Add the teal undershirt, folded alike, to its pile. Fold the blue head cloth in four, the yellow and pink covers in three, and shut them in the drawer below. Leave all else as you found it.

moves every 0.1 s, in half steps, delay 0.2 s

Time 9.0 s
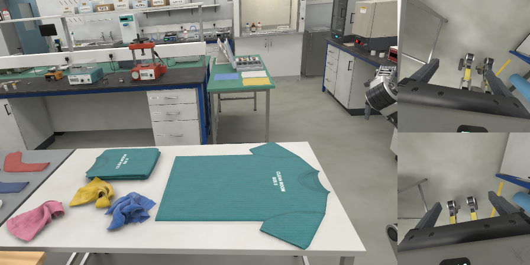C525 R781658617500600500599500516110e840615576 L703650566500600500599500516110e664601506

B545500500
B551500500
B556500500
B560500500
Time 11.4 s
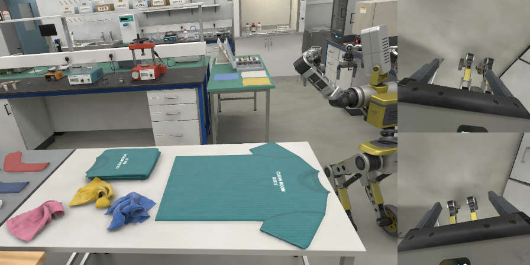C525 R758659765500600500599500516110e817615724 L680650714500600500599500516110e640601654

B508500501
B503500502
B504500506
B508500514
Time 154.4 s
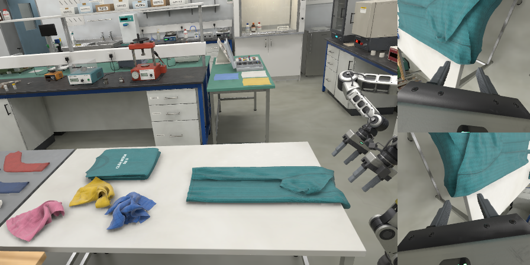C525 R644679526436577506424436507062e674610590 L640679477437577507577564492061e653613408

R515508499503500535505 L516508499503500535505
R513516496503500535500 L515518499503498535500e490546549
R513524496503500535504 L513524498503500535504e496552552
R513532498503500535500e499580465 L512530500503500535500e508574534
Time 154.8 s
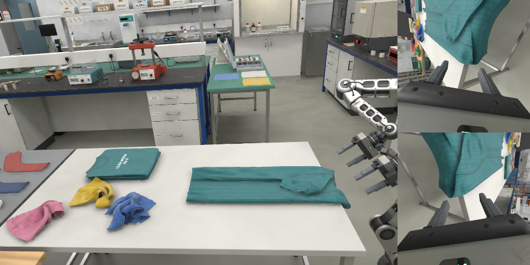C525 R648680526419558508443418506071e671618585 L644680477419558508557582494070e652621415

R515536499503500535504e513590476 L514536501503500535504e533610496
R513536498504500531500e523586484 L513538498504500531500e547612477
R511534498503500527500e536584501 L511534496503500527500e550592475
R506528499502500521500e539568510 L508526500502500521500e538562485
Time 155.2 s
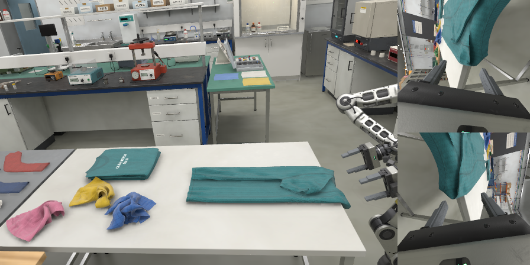C525 R651687525407535509466406504079e670634578 L646687477407535509535594497078e654637421

R506518501501500515500e529544508 L506518501501500515500e526538493
R502508498e514520503 L502510500500502508500
R500504500
R500502500500500500500
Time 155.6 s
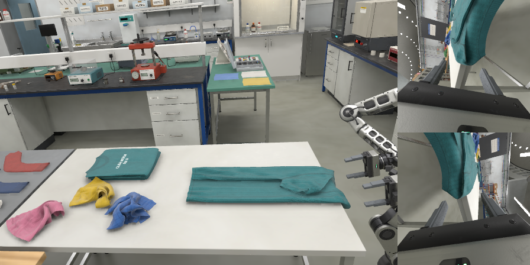C525 R653692525403521510479402502079e678649578 L648693476403521510521598498078e662653417

R500500500
R500502500500500502511 L500500500500500500511
R498508500501500504500 L498510500501500504500
R496518499502500509522e513520498 L494520501500500510520e516520499
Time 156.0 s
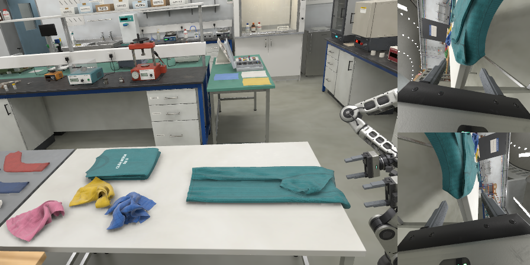C525 R653693525403521510479402502079e678650578 L648693476403521510521598498078e662653417

R490526500501500515500e522530500 L489528502501500515500e525530495
R485528503500500518500e526534501 L485528501501498516500e525532495
R479518502502500513500e519522506 L479518502500500512500e518520493
R475506503e512506511 L475506503e508506489
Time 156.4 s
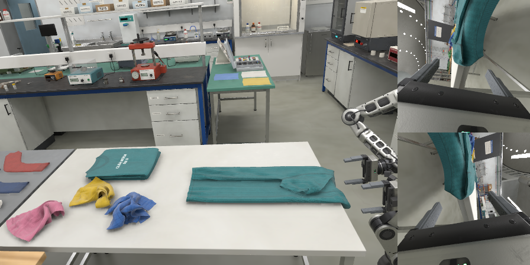C525 R651698525401511510490401501109e682655578 L646698477401511509511599499109e667658417

R469500504e509500516 L469500502e507500483
R465502503e513502517 L465502503e510502482
R460502505e513502517 L459502502e510502482
R456500506e513502517 L456500504502500500500e509502483
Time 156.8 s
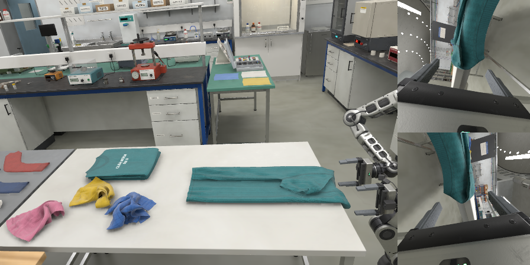C525 R645698526401509510491400501109e684656580 L640699477401509510509600498109e668659415

R454500505e511502514 L456500504e509504487
R458500504 L458500504500500500500e503498493
R467500502 L467500504
R475498501 L475500503
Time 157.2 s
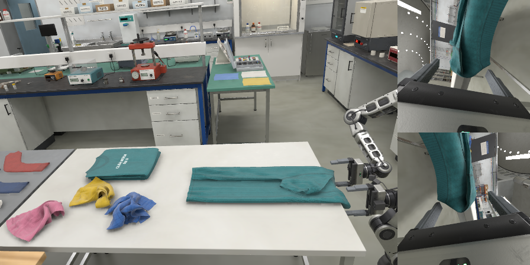C525 R636699527401509510491400501109e686657583 L631699478401509510509600499109e670660411

R487500502 L487500502
hold
hold
hold
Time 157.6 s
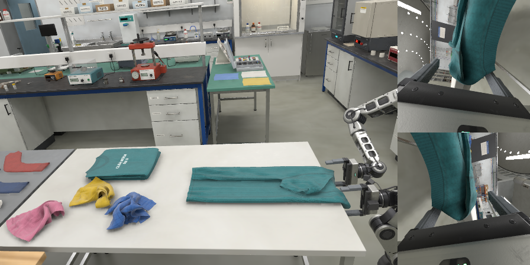C525 R631699527401509510491400501109e686655583 L627699479401509510509600499109e670659411

R500498500500500500491 L500498500500500500492
R500496500500500500472 L500496500500500500473
R500494500 L500494500
R500494500500500502460 L500492500500500500460
R500494500500500502460 L500492500500500500463
R500494500500500500473 L500492500500500500475
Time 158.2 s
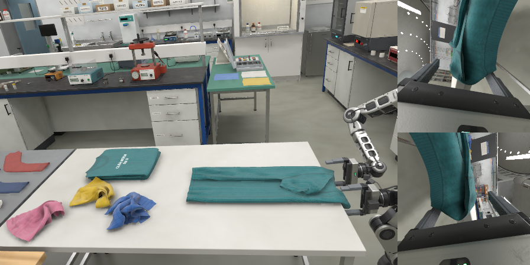C525 R631698527401509510491400501088e686655583 L627698479401509510509600499084e669658411

R500492500 L500492500
R500492500500500500483 L500492500500500500484
R500492500 L500492500
R500492500500500500490 L500492500500500500490
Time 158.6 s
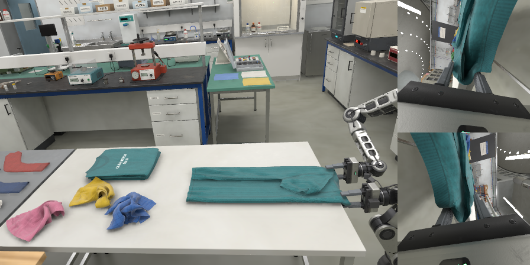C525 R632696527401508510492400501046e685655584 L627696478401509510509600499045e669658410

R500492500500500500490 L500494500500500500490
R500494500500500500491 L500494500500500500490
R500496500500500500491 L500496500500500500490
R500498500500500500495 L500498500500500500495
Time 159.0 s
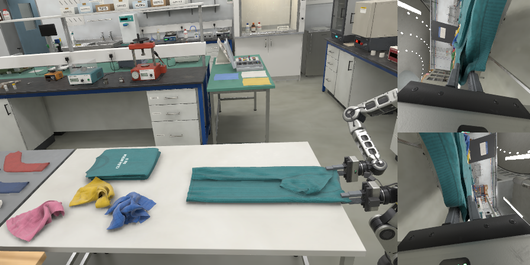C525 R632695527401508510492400501019e685654584 L627695478401509510509600499019e669657410

R500498500500500500495 L500498500
hold
L500500500
hold
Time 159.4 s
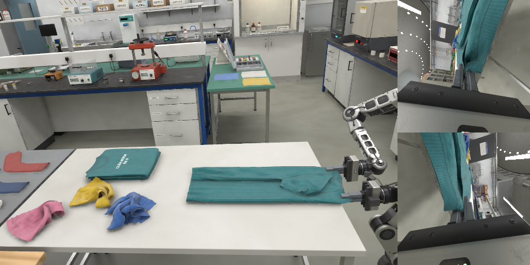C525 R632694527401508510492400501005e685654585 L627694478401509510509600499005e669657410

R500500500500500500490
hold
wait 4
R504488499499500494500 L504488501499500494500
R508476500498500487500 L508474500498500487500
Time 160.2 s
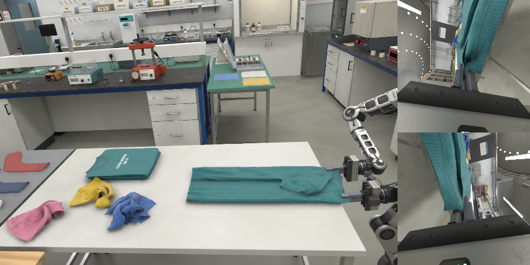C525 R631694527401508510492400501004e685654585 L627694478401509510509600499005e669657410

R513460498498500481500 L511458496498500479500e488470479
R515448499497500475500 L515450497499500475500e484464477
R515442499495500473500 L515444499497500473500
R514444501497500473500e490458520 L513442498497500473500
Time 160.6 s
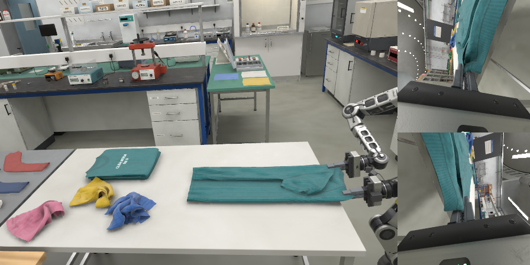C525 R634688527402519510481402502004e685648589 L629688478403520510520598498005e667651406

R512444500497500473500 L513442498497500473500
R513442498497500473500 L513442498497500473500
R513440498497500473500 L511442498497500475500
R513442498499500475500 L511442498497500475500
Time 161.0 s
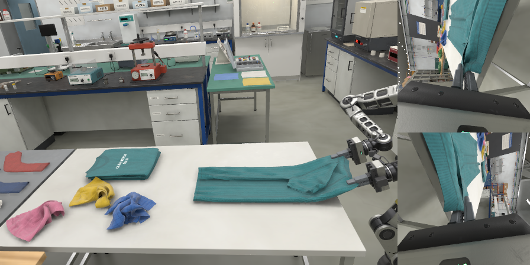C525 R636677527407537509463407504004e683642593 L631677478408537510537593496005e665646403

R510442500499502475500 L513442498499498473500e480464506
R510442500497502473500 L512442500497498473500e476460508
R508442500497500473500 L508442500497500473500
R508442500497500473500 L506442499497500473500
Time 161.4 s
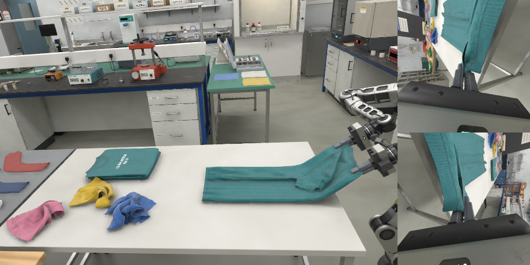C525 R639664527416554508447416506004e681634594 L634664477416554509554584495005e661639403

R506442499497500473500 L506440499497500473500e479444512
R506442499497500473500e486438497 L506440499497500475500e479420504
R504440499497500473500e489418502 L506440499497500475500e485408503
R504440499497500473500e498412502 L504440499497500473500e492412498
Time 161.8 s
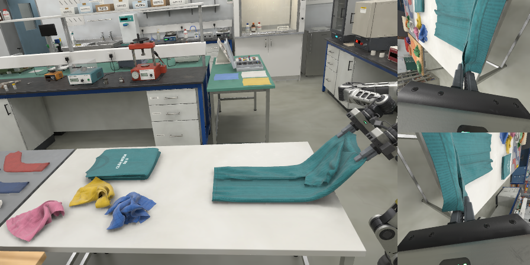C525 R640651527428569507431428507004e678625594 L635651477429570507569572493005e657629406

R504440499497500473500e502414498 L504440501497500473500e499416496
R504440501497500473500e505430497 L504442499497500473500e505420497
R504446501499500475500e505442495 L504446501499500475500e508428502
R502454500498500479500e505452493 L502452500498500479500e508444500
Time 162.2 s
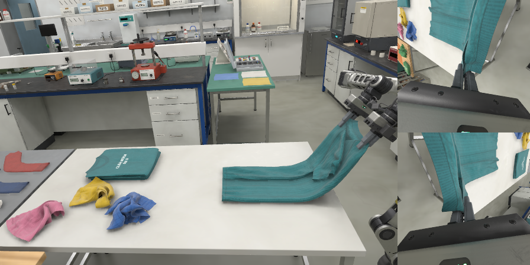C525 R641638526443582506419442509004e677607594 L636638477443582506581558492005e655611406

R500464498499500485500e503466494 L500464500499500484500e508458502
R502474498498500489500 L500476500500500488500e506472501
R502488500499500494500 L500488500
R500496500
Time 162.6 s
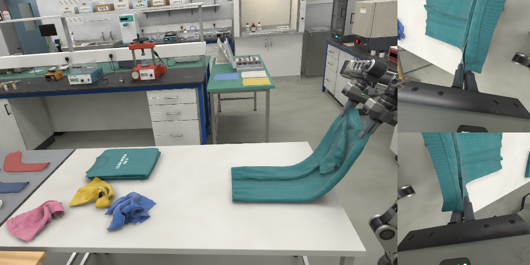C525 R641628526455589504411455509004e678596593 L637628477456590505589544491005e656598406

hold
hold
hold
hold
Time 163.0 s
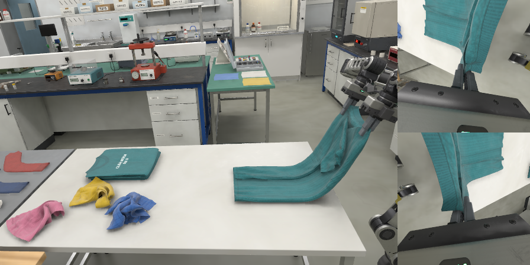C525 R642626526458590504410457509004e678595592 L637626477458591505590542491005e657596406

R500502502
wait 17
R500498500500500498500 L502498498
R506490499e506482501 L506490499498500498500e506480499
R515478499499500496500e512468500 L513478498499500496500e513462498
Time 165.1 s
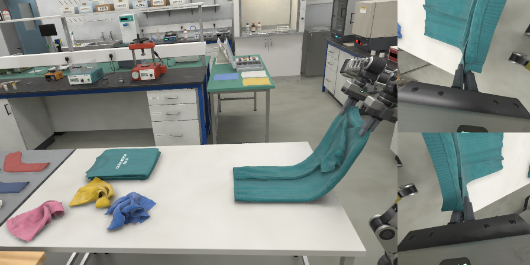C525 R641626526458591504410458509004e678596592 L637626477458591505590542491005e657596405

R525464499500500492500e513464498 L523464498499500494500e517452497
R529456497500500490500e515458497 L531456496498500491500e521448498
R531452496500500490500e519452496 L531452496498500489500e522448500
R531452496500500490500e521450496 L531452496498500489500e524450501
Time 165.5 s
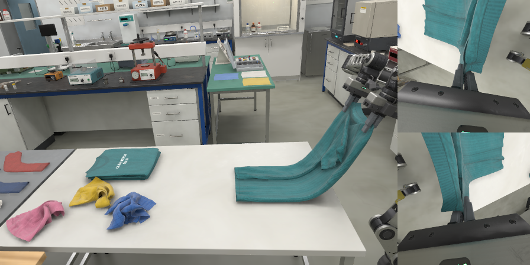C525 R644622526461592504409460510004e680590592 L639622477460592504591540491005e659590405

R529456497500500492500e523454496 L529456496500500492500e525452499
R525462499500500492500e517466497 L525462497499500494500e525458499
R519472498499500494500e513478496 L519472498499500494500e516472501
R513480498499498496500e511482496 L512480500
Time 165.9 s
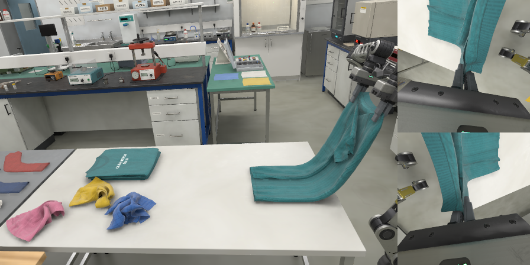C525 R651611526467594504406467509004e685578591 L647611476467594503594533491005e665577405

R506490499 L506490499498500498500
hold
hold
hold
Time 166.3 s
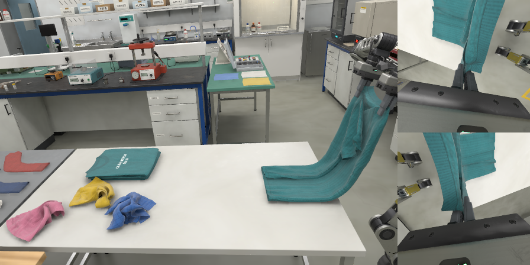C525 R654607525469595503405469509004e687576591 L649607476469595502595531490005e666575405

hold
hold
hold
hold
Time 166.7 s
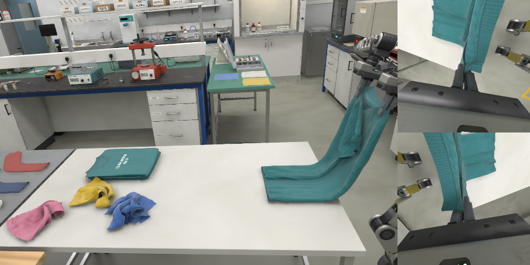C525 R654607525469595503405469509004e687576591 L649607476469595502595531490005e666575405

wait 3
R504512501501500496500 L504514501501500496500
R506528499500502490500 L506528499500500490500
R508546500499502485500 L509546498499500485500
R511558498498500481500 L511560498500500482500
R515564499498500481500 L512566500500500480500
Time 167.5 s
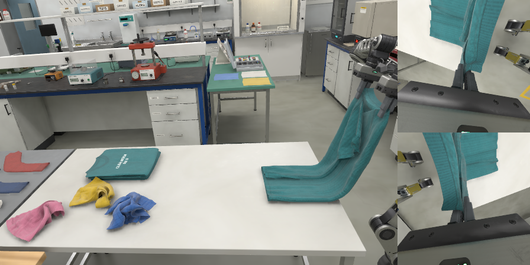C525 R654610525472596503404472510004e686577591 L650610476472596502596528490005e666576405

R515564499498500481500 L512562500498500479500
R512558500500500482500e491524506 L513556498497500483500
R510548500499500484500 L512550500499500485500
R509536498498500487500 L508538500500500488500
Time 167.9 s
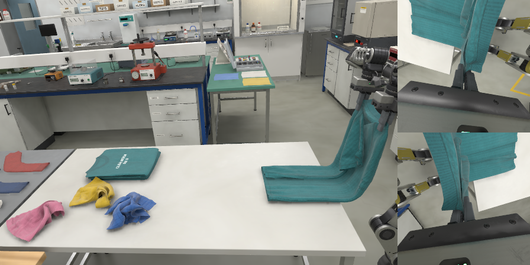C525 R657625525487599502401487510004e683585593 L652625476488599501599513490005e661585404

R506526499498500491500 L506526499500500492500
R504514501 L502512498
hold
L500500500
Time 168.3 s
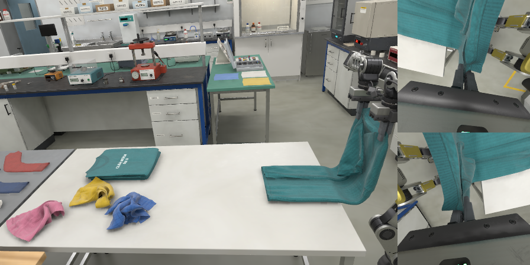C525 R659632525495600501401495510004e682588593 L654632476495600501599506490005e660588404

hold
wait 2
R500498498
hold
hold
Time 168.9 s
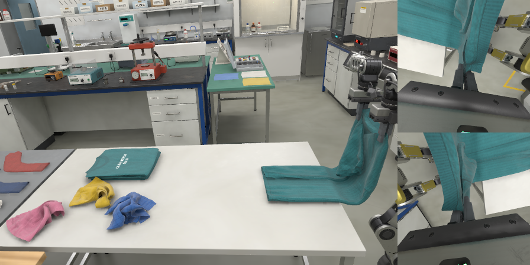C525 R659632525495600500401495510004e682588593 L654632476495600501599505490005e660588404

hold
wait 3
B506500500
B519500500
L498500500500500498500 B533500500
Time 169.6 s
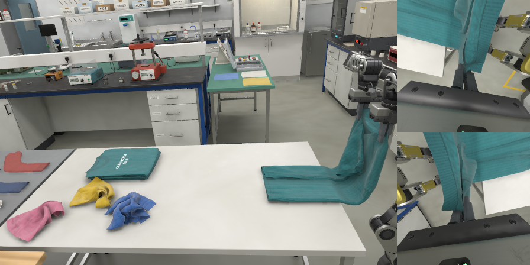C525 R659632525495600500401495510004e681588593 L654632476494600501599506490005e660588404

R494502501 L494502501 B541500500
B538500500
B526500500
hold
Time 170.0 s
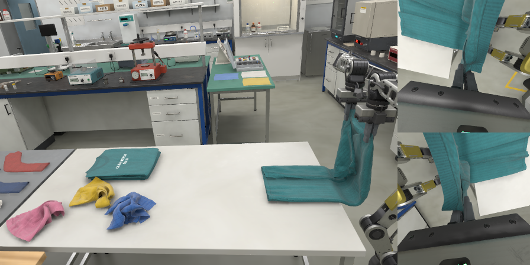C525 R645632526495600500401495510004e670588594 L640632477495600501599505490005e648588405

hold
B499500500
B501500500
B503500500
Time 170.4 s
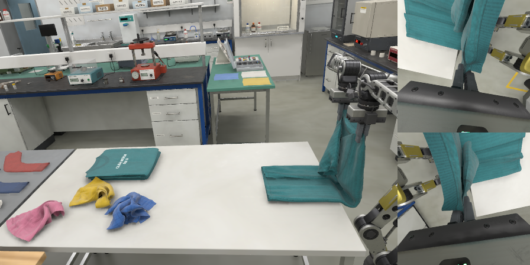C525 R641632527495600500401495510004e663588595 L636632478495600501599505490005e641588406

B505500500
B506500500
B507500500
B507500500
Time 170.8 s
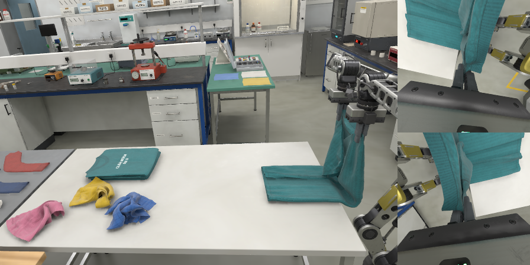C525 R639632527495600500401495510004e662588595 L634632478495600501599505490005e640588406

B508500500
B508500500
B509500500
B509500500
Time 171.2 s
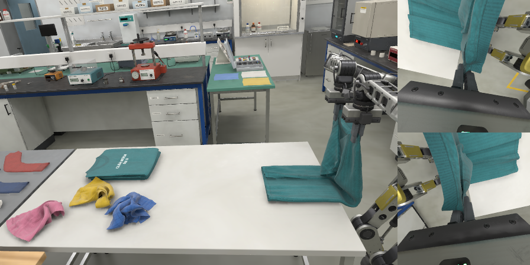C525 R636632527495600500401495510004e659588595 L631632478495600501599505490005e637588406

B510500500
B510500500
B510500500
B511500500
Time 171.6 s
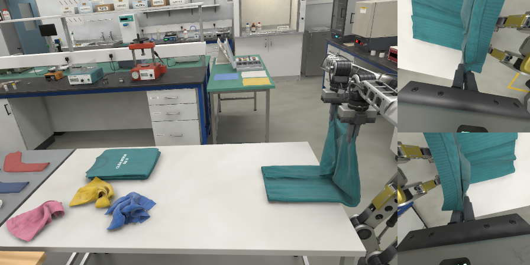C525 R632632528495600500401495510004e655588596 L627632479495600501599505490005e633588407

B511500500
B511500500
B511500500
B511500500
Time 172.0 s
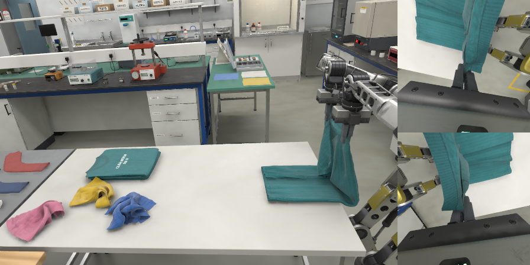C525 R627632528495600500401495510004e650588596 L622632479495600501599505490005e629588407

B510500500
B510500500
B510500500
B510500500
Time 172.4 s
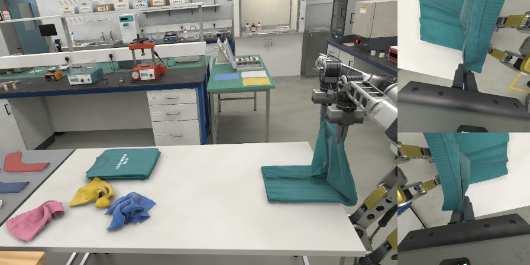C525 R623632529495600500401495510004e646588597 L618632480495600501599505490005e624588408

B509500500
B508500500
B507500501
B507500501
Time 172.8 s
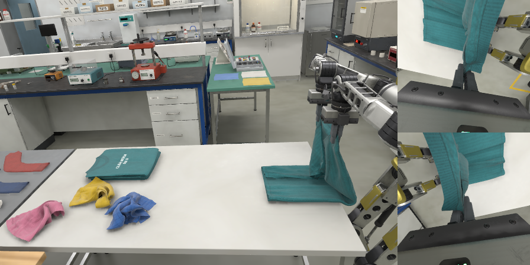C525 R618632529495600500401495510004e641588598 L613632480495600501599505490005e619588408

B506500500
B506500499
B505500500
B504500500
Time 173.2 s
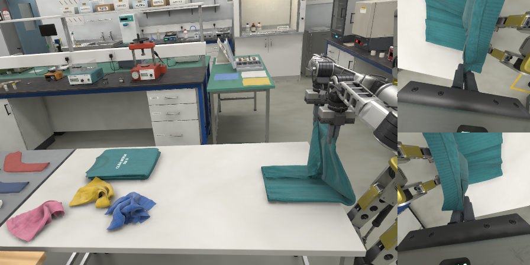C525 R616632529495600500401495510004e638588598 L611632480495600501599505490005e617588409

hold
B502500500
hold
hold
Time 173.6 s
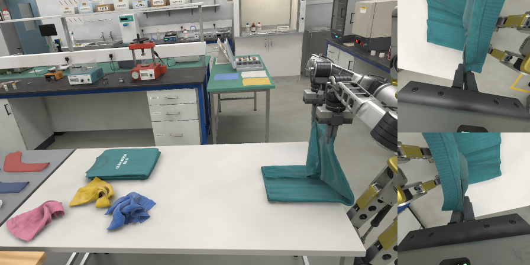C525 R614632530495600500401495510004e637588598 L609632481495600501599505490005e616588409

hold
hold
hold
hold
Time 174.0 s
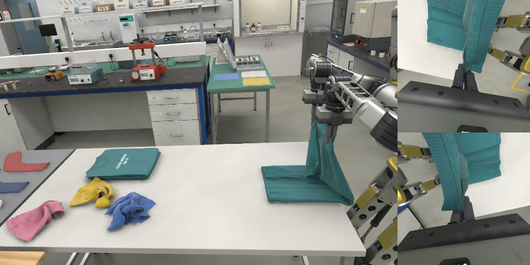C525 R614632530495600500401495510004e637588598 L609632481495600501599505490005e615588409

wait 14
R484510501499500496500 L484510501499500496500
R467520504498500489500 L467520504498500489500
R448536506499500484500 L446534506499500484500
R435546508498500481500 L436544506500500482500
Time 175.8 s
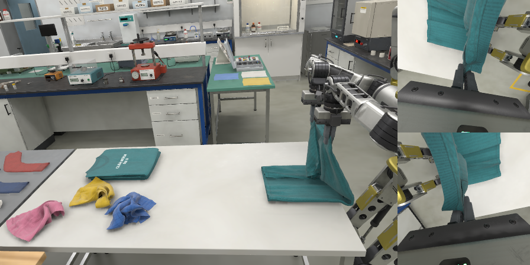C525 R612633530497600500401497510004e636589598 L607634481497600500599503490005e615589409

R431554507498500479500 L434552505498500479500
R433556507498500479500 L433556507498500481500
R438560506499500484500 L438560506497500483500
R440562507499500485500e474530466 L440564505499500485500e480532539
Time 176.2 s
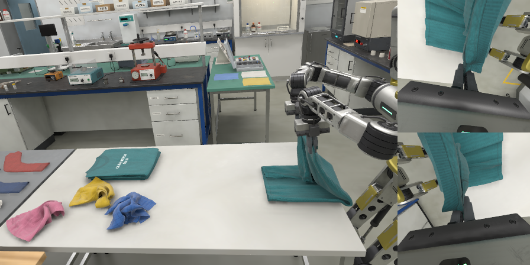C525 R598643531512599499401512510004e630596594 L594643482512599499599488490005e610596414

R442566505498500487500 L442568505498500487500e485530538
R446570506498500487500 L446570506498500487500
R450574505498500487500 L450572507498500487500
R454576505498500489500 L454574505500500490500
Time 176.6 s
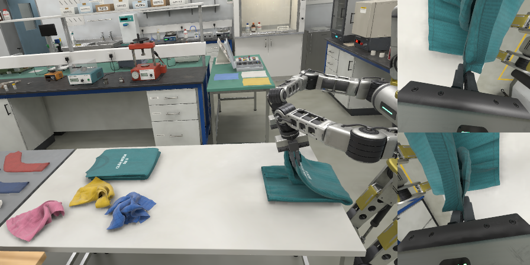C525 R584659533525597497404525510004e623606584 L579659483525597497596475490005e605606424

R458578504500500490500 L458578504500500490500
R463578503500500490500 L463580503500500490500
R469574502500500492500 L469574502500500492500
R477566502499500494500 L477564502499500494500
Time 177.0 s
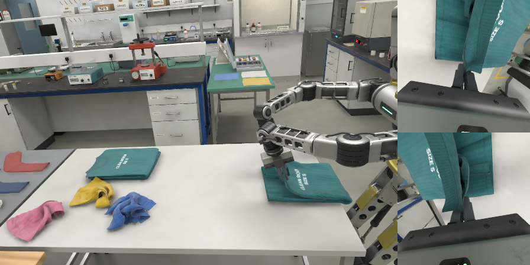C525 R575676534533594497406533509004e618616573 L570676484533594497594467490005e603616436

R485550501499500494500 L485550501499500496500
R491534502 L491536502499500496500
R496518501 L496518501
hold
